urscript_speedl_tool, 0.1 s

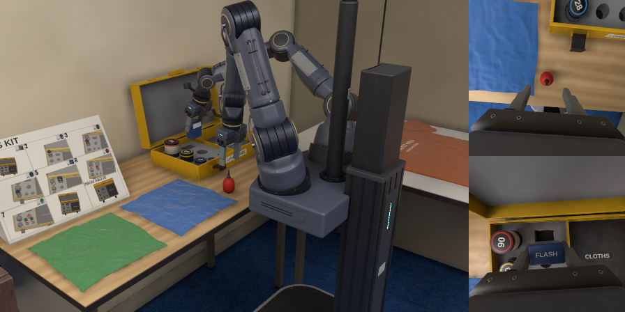R -164 648 1873, -27 94 20, 60 0 80, 58. L -14 650 1544, -7 100 5, 63 0 78, 65. Base. Camera 778, 0 38 92, 100 0 0

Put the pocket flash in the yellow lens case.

speedl(in_tool([0.031, -0.021, 0.100, -0.03, 0.02, 0.04]), a=5) # right
rq_move(128) # right
speedl(in_tool([0.000, 0.000, 0.000, 0.00, 0.00, 0.00]), a=5) # left
rq_move(105) # left
set_base([0.000, 0.000, 0.00])
